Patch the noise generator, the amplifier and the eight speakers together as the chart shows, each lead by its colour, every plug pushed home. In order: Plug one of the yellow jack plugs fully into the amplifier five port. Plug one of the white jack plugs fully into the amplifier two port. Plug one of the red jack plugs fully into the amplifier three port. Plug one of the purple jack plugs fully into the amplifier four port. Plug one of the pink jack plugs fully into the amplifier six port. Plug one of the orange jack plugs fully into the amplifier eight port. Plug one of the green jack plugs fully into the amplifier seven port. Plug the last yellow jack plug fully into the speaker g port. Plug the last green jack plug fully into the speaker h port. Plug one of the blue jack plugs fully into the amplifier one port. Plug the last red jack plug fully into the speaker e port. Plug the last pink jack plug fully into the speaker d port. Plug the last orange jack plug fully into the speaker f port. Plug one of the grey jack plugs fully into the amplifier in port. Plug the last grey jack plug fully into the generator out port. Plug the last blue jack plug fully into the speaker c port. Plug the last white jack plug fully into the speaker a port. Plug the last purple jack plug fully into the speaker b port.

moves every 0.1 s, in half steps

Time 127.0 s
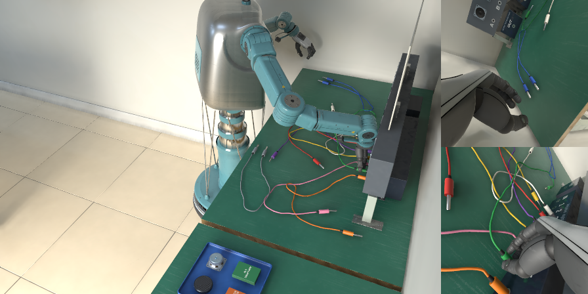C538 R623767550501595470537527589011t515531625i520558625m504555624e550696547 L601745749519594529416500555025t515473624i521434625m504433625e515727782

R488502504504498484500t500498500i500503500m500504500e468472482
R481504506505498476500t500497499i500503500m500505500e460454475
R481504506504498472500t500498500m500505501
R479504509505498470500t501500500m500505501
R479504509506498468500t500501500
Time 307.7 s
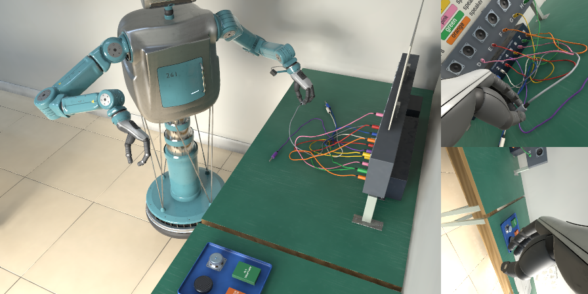C538 R423722519484585449596501470024t515527624i521567625m504566625e341696572 L585746641508600501426505567008t514466624i520443626m504443625e536715722

L500500500 B505569505
B505567504
B505564504
B505561504
B504556504
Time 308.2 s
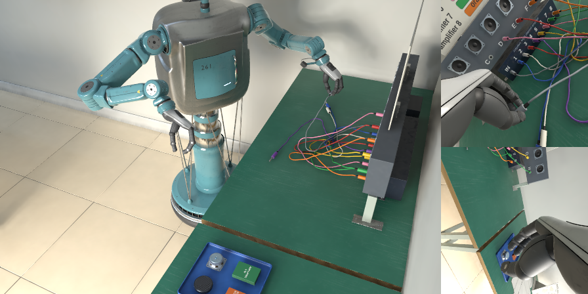C538 R459722532485585449596501472024t515527624i521567625m504566625e377696584 L619746657508600501425505566008t514466624i520443626m504443625e568715738

Li500513494 B504550503
B503543503
B503537503
B502530502
B502522501
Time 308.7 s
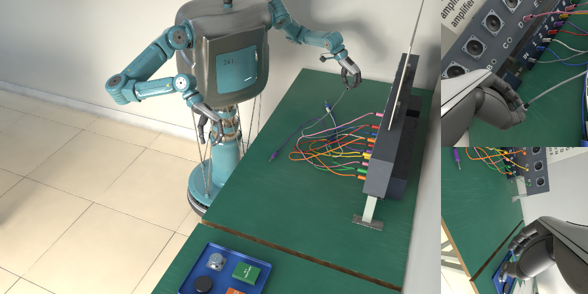C538 R482722541485585449596501473024t515527624i521567625m504566625e399696592 L640746668508600501424505565008t514466624i522444625m504443625e588715748

B501514501
hold
hold
hold
hold
